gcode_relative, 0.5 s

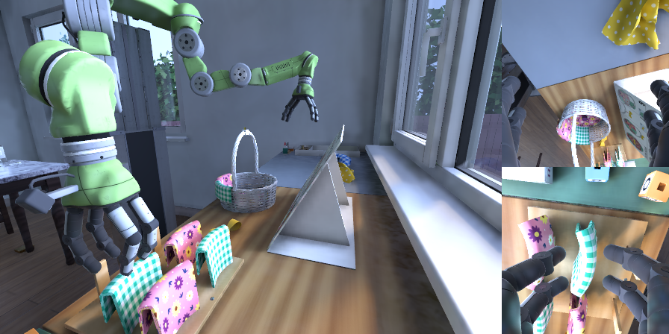R 537 -461 120, 7 2 -100, -95 -30 -7, 37, tips 18 -27 146, 18 26 146, -18 26 146, -18 -27 146. L 504 417 281, -5 -26 -97, 98 -18 0, 126, tips 18 74 147, 18 -74 147, -18 -74 147, -18 74 147. Base. Camera 871 -619 328, -51 83 -24, 86 51 -4

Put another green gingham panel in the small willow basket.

T1 G91 G1 X0.4 Y-0.5 Z-31.7 A-0.2 B-0.2 C0.0 S22.4
T1 M100 (thumb) -0.1 6.3 0.3
T1 M100 (index) 0.0 -5.0 1.0
T1 M100 (middle) 0.0 -6.8 0.2
T1 M100 (ring) 0.0 5.0 1.0
